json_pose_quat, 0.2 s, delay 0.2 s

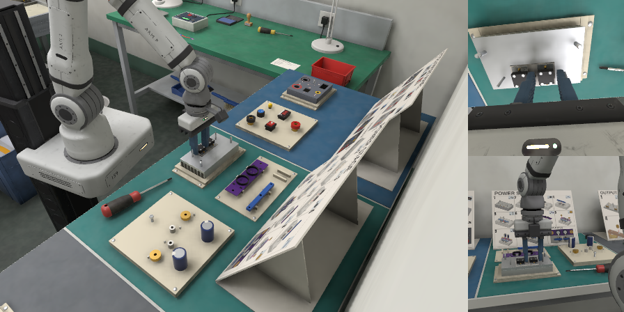R 422 58 59, 0 0 -100, -25 -97 0, 34. Camera 790 -610 671, -28 71 -65, 92 39 3
{"arm": {"position": [0.422, 0.058, 0.059], "rotation": [0.001, -0.992, 0.124, 0.002], "gripper": 0.034}}

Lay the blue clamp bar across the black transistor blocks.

{"arm": {"position": [0.422, 0.058, 0.069], "rotation": [0.001, -0.992, 0.124, 0.003], "gripper": 0.031}}
